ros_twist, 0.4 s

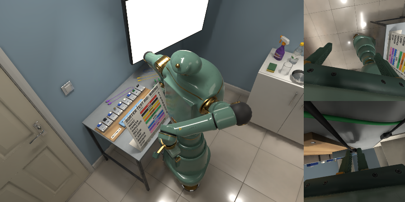R 64 -425 33, 83 24 -51, -28 96 -1, 15. L 378 286 500, 0 0 -100, 0 -100 0, 110. Base. Camera 626 683 1487, -28 -58 -77, -84 54 -10

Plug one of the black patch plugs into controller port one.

right_twist: {linear: {x: 0.004, y: -0.005, z: 0.223}, angular: {x: -0.33, y: 0.72, z: 0.66}}
right_gripper: {position: 0.000}
left_twist: {linear: {x: 0.000, y: 0.000, z: 0.000}, angular: {x: 0.00, y: 0.00, z: 0.00}}
left_gripper: {position: 0.110}
cmd_vel: {linear: {x: 0.000, y: 0.000}, angular: {z: 0.000}}
